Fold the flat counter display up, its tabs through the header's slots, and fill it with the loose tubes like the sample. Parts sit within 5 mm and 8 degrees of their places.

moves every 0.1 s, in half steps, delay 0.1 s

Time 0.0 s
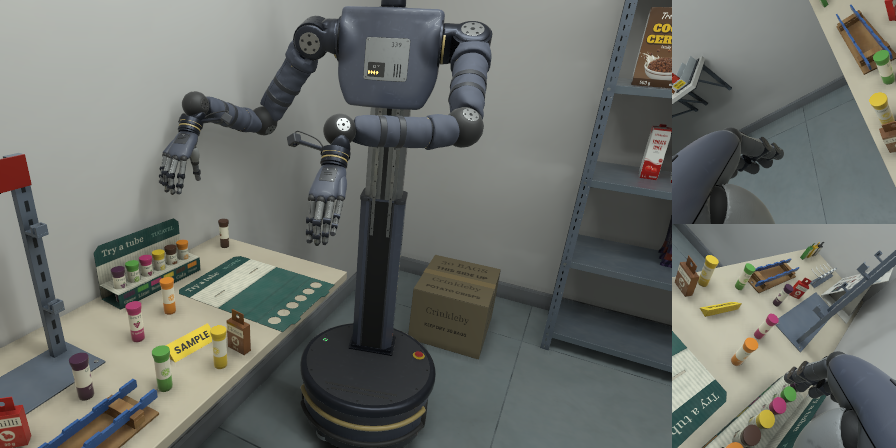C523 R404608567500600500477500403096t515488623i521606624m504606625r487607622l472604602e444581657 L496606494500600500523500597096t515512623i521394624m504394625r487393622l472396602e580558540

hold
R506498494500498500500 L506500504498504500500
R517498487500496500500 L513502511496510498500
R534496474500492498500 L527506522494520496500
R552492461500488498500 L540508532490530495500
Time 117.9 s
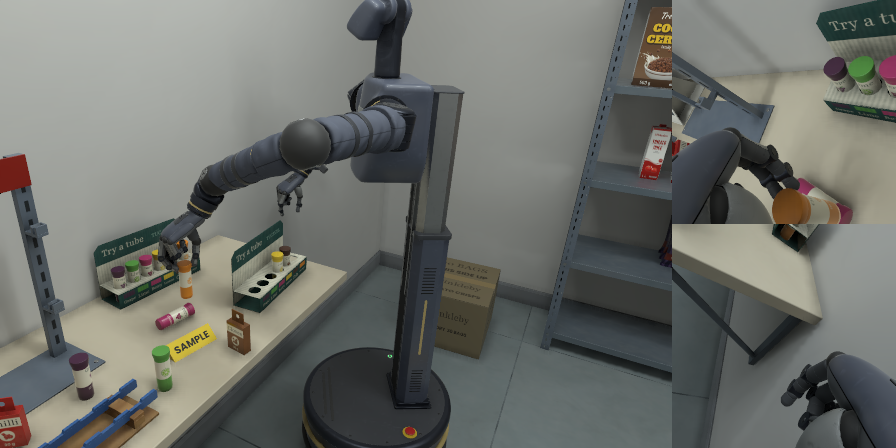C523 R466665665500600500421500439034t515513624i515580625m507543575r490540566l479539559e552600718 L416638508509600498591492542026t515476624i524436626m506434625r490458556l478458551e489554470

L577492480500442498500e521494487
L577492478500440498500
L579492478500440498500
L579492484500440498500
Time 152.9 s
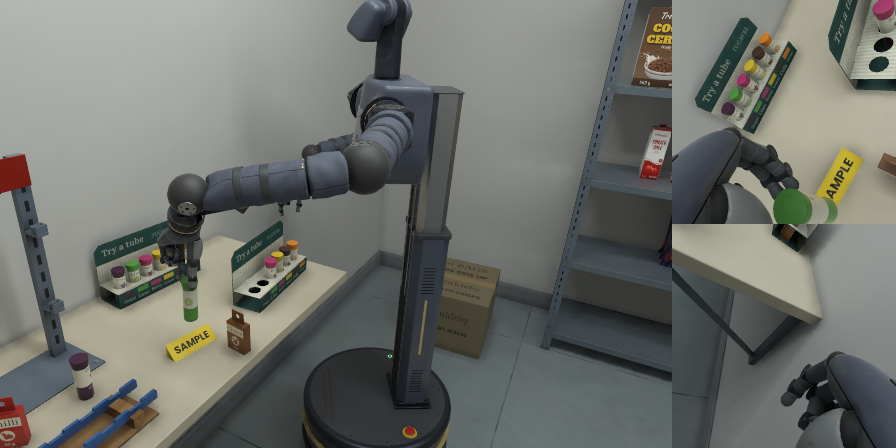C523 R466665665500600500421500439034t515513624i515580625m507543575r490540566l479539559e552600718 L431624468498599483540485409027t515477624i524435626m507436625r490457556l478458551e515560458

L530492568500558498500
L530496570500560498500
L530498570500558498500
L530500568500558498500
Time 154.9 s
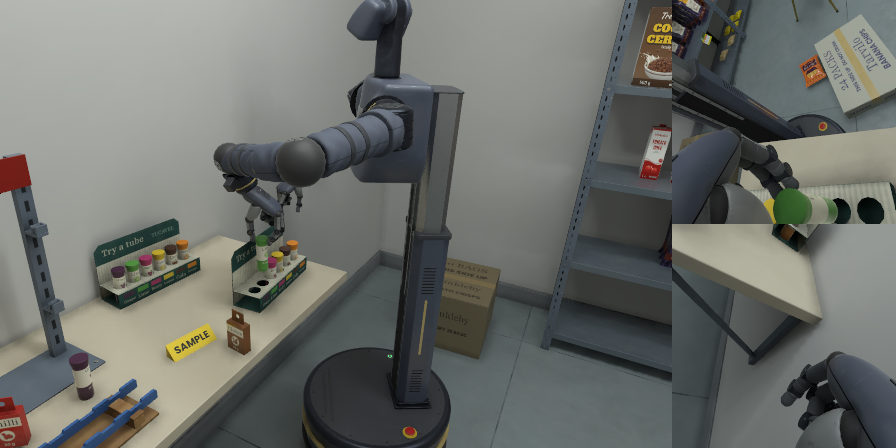C523 R466665665500600500421500439034t515513624i515580625m507543575r490540566l479539559e552600718 L459633532485599504401486493027t515477624i524435626m507436625r490457556l478458551e486564472

L500522500
L500510500
hold
hold
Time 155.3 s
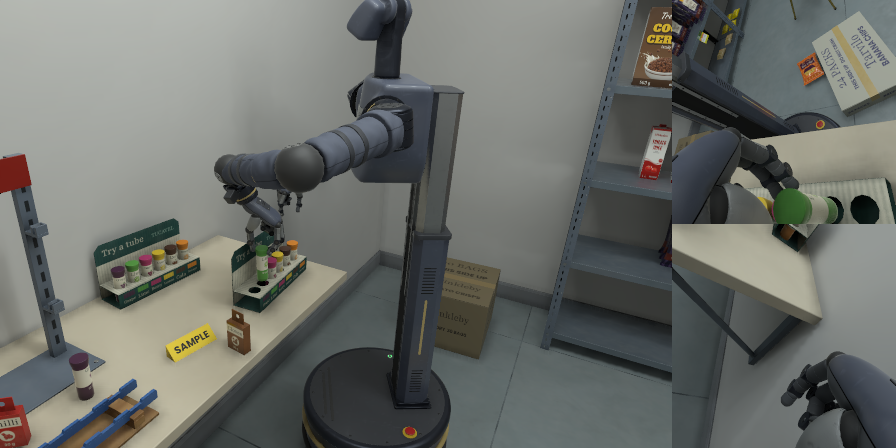C523 R466665665500600500421500439034t515513624i515580625m507543575r490540566l479539559e552600718 L459638532485599505401486493027t515477624i524435626m507436625r490457556l478458551e486566473

L502502500
L502506500m499506498
L500510500
L500514502498498502500
L500518502
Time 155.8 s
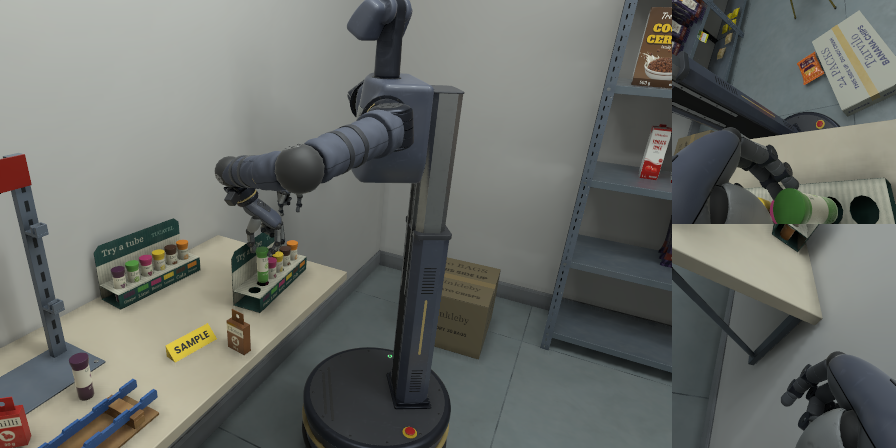C523 R466665665500600500421500439034t515513624i515580625m507543575r490540566l479539559e552600718 L459640532485599505401485493027t515477624i524435626m506436625r490457556l478458551e486567473

L500520500
L500524500
L500530500
L500532500
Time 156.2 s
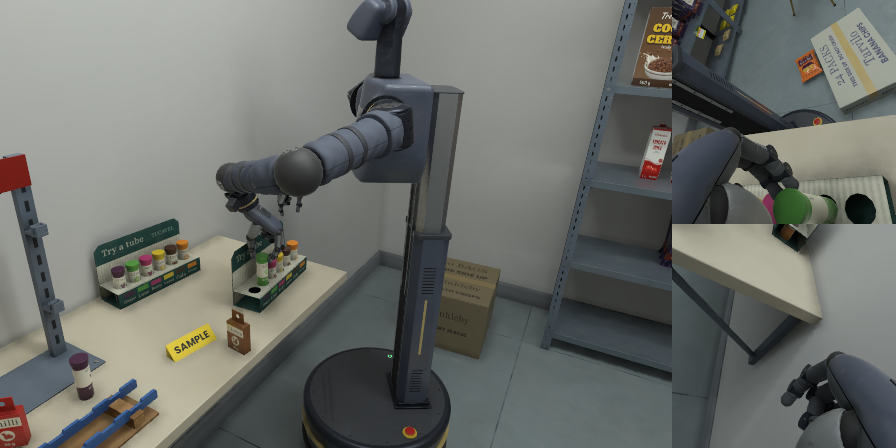C523 R466665665500600500421500439034t515513624i515580625m507543575r490540566l479539559e552600718 L459644533484599504401485492027t515477624i524435626m506436625r490457556l478458551e485569473

L502532500
L500526500
L500518500
L500510500
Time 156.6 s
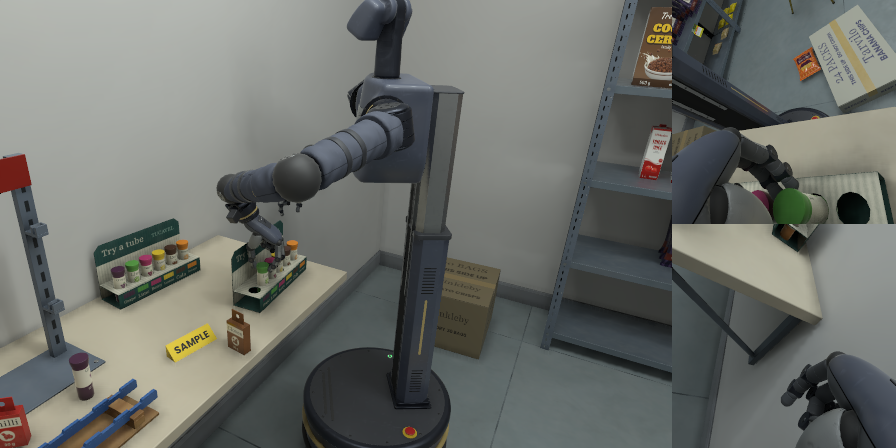C523 R466665665500600500421500439034t515513624i515580625m507543575r490540566l479539559e552600718 L459651533484599503401485492027t515477624i524435626m506436625r490457556l478458551e484572475

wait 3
Lt501494499i500503499m500503499
L500500498t501500500i500500501m500501500
Lt500501500i500498500m500498500
L500496500t500502500i500497500m500497500
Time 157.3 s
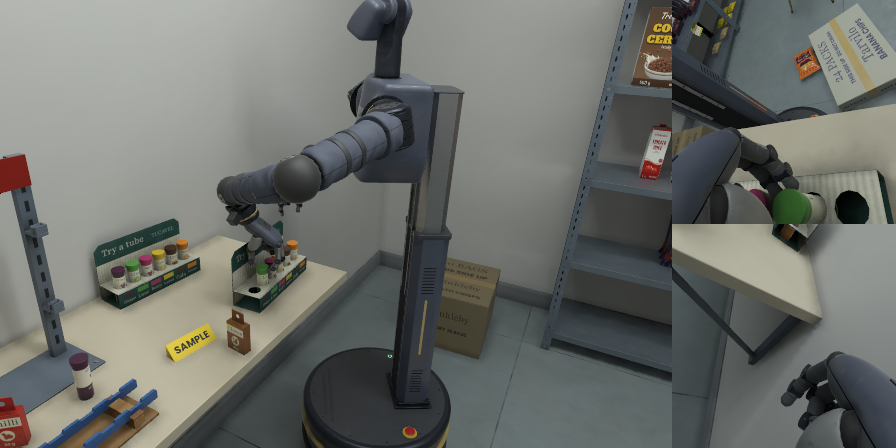C523 R466665665500600500421500439034t515513624i515580625m507543575r490540566l479539559e552600718 L459652533484599504401485492028t515478624i524435626m506436625r490457556l478458551e484572475

L500490500t500503500i500496500m500496500
L502482498t500507500i500490500m500490500r500501502l500501501
L508468494500502500500t500514500i500483500m500483500r500503503l500500503
L511456491500506500500t500510500r500502506l500501504
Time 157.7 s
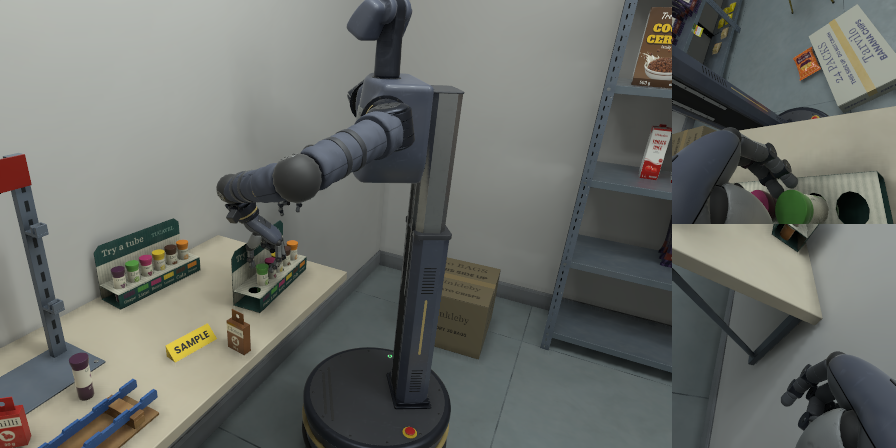C523 R466665665500600500421500439034t515513624i515580625m507543575r490540566l479539559e552600718 L459650532484599504402485492037t515482624i524429626m506430626r490458556l478458551e485571474

L505446478500514498500t500505500r500501504
L494440464498524496500r500500503l501503504
L475438450496538494500r500500502l501502503
L455442439494548492500r500500502l501501503e486464507
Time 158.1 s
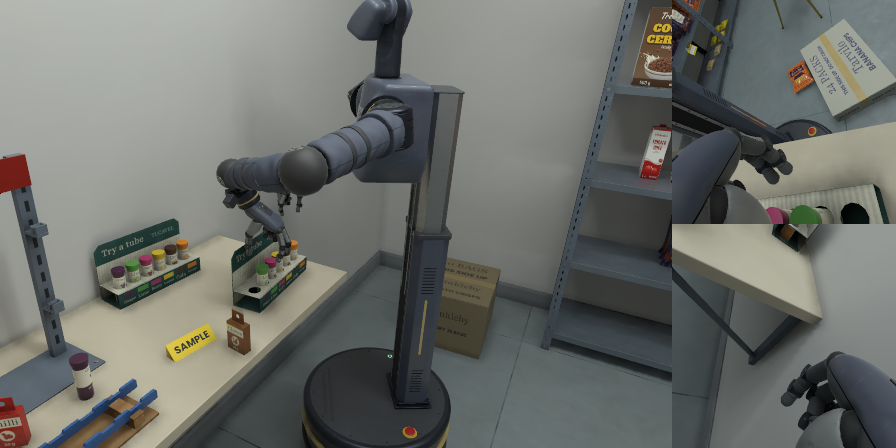C523 R466665665500600500421500439034t515513624i515580625m507543575r490540566l479539559e552600718 L460639528486599505401486503061t515491625i524415626m506416626r490460562l478460556e488566471

L444456433495554490500r500500502e479464513
Re502502500 L436472428492556492500r500500502l500500502e475460519
L432486422490558493500r500500502l500500501e473456522
L429496418490558493500e475466523
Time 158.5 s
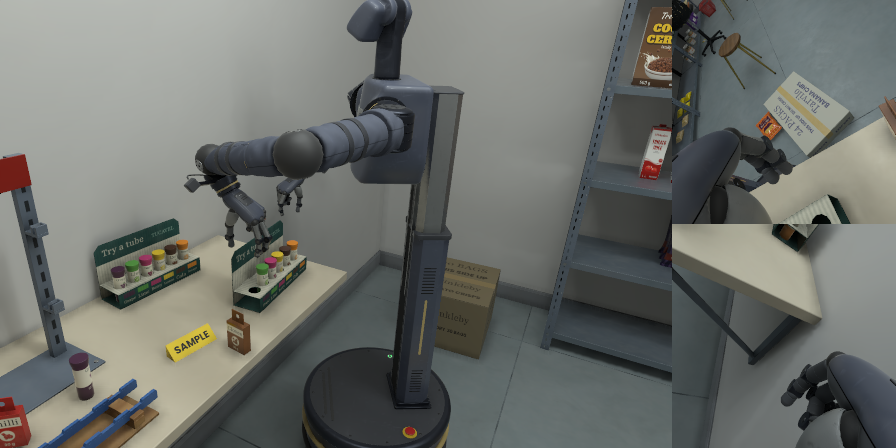C523 R466665665500600500421500439034t515513624i515580625m507543575r490540566l479539559e552600718 L449629513494600505409492541061t515491625i524415626m506416626r490460564l479461559e484558473

L429500418490558495500e483478517
L429502418490558495500
L427500418488558497500
L429500416488558499500
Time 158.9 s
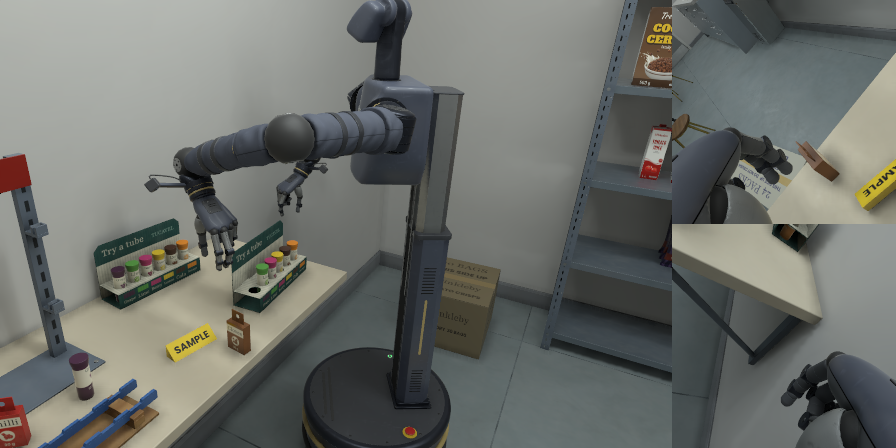C523 R466665665500600500421500439034t515513624i515580625m507543575r490540566l479539559e552601718 L434628495500600501435500576061t515491625i524415626m506416626r490460566l478461560e480553477

L429502418488558501500
L429502418488558501500
L429502418488558503500
L431502416490558503500
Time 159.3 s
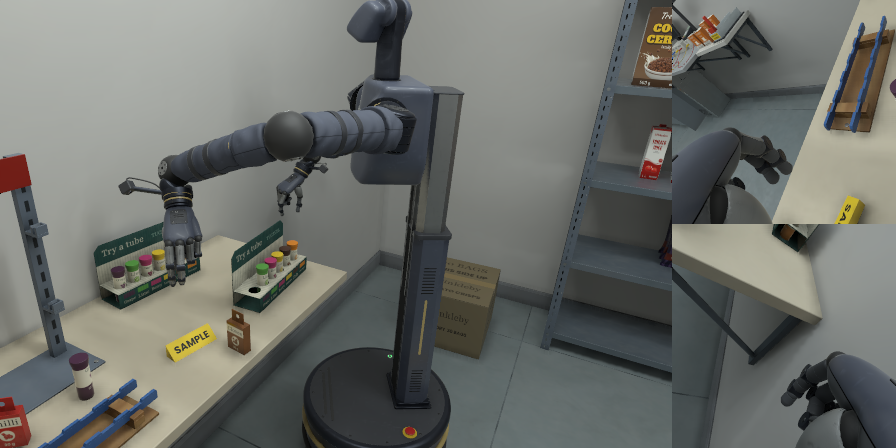C523 R466665665500600500421500439034t515513624i515580625m507543575r490540566l479539559e552601718 L418628477500600493473507596061t515491625i524415626m506416626r490460566l478461560e480552477

L431500416490560505500
L431502416490560507500
L432510420490558507500
L436520422490558507500
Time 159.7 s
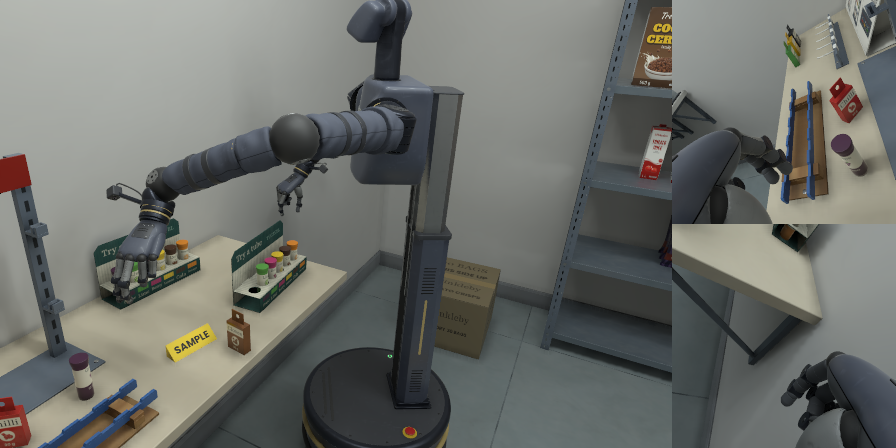C523 R466665665500600500421500439034t515513624i515580625m507543575r490540566l479539559e552601718 L402628459493599487517514598061t515491625i524415626m506416626r490460566l478461560e484553474

L442536427491558510500
L448550433493554510500
L459556446496546508500
L468554462496536508500
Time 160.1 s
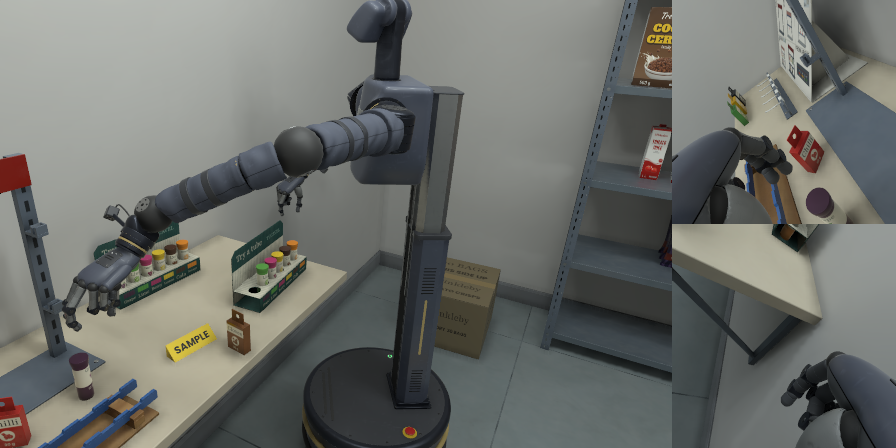C523 R466665665500600500421500439034t515513624i515580625m507543575r490540566l479539559e552601718 L389635443483598487554521582061t515491625i524415626m506416626r490460566l478461560e485560473

L479540479498520506500
L490526491500510504500e496530508
Le500520500
hold
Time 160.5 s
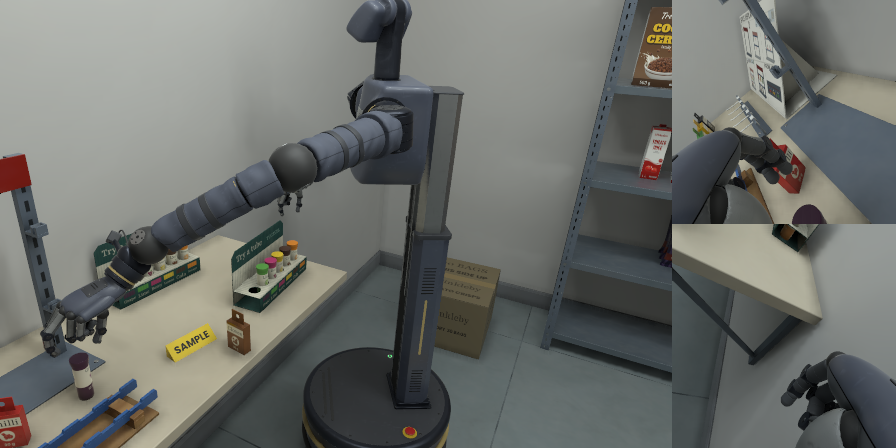C523 R466665665500600500421500439034t515513624i515580625m507543575r490540566l479539559e552600718 L384644437477597489567524571061t515491625i524415626m506416626r490460566l478461560e483568475

L500502500
hold
hold
hold
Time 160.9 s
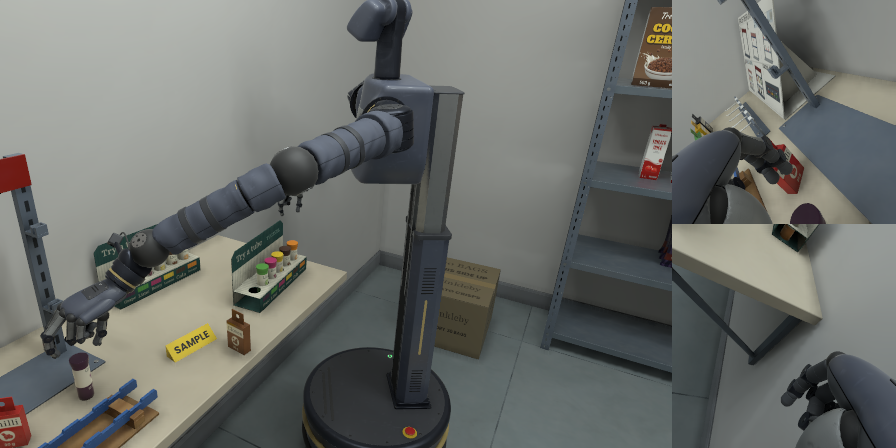C523 R466665665500600500421500439034t515513624i515580625m507543575r490540566l479539559e552600718 L384644437477597489567524570061t515491625i524415626m506416626r490460566l478461560e483569475

L502508500t500495500i500503500m500505500
L502518500498500500500
L502528500i500504500m500505500
L500532500t500496500i500504500m500505500
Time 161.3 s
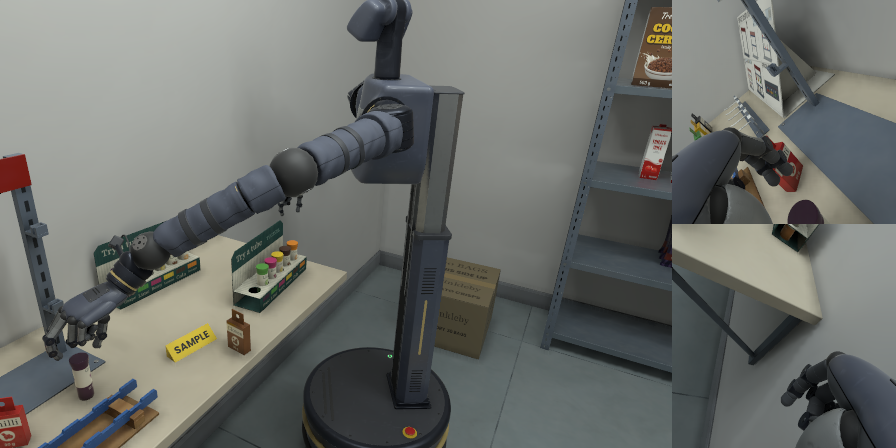C523 R466665665500600500421500439034t515513624i515580625m507543575r490540566l479539559e552600718 L385646437477597489567524570055t515488625i524418626m506419626r490460566l478461560e482570476

L500528500t500496500i500505500m500505500
L500520500i500506500m501505500
L502510500t499496500i500506500m501505500
Lt499496500i500507500m500506500
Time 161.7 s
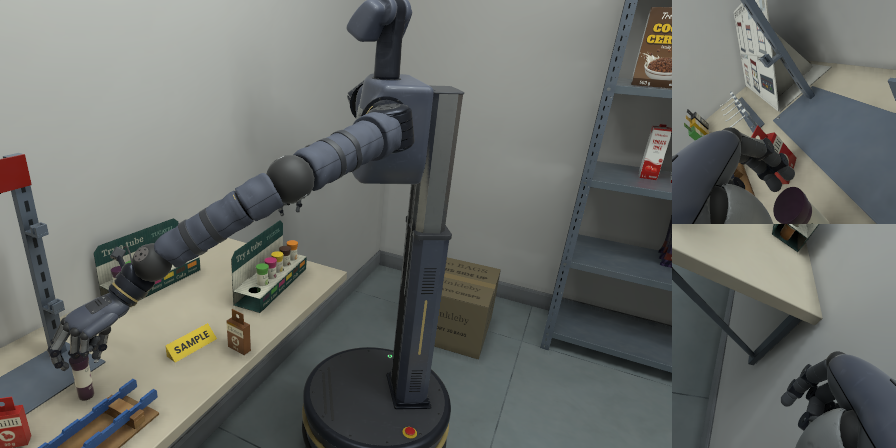C523 R466665665500600500421500439034t515513624i515580625m507543575r490540566l479539559e552600718 L385652437477597488567525570044t516484625i524423626m506425626r490460566l478461560e481574478

Lt500496500i500507500m500506500
Lt500495500i500507500m500506500
Lt500495500i500507500m500506500
Lt500495500i500507500m500506500
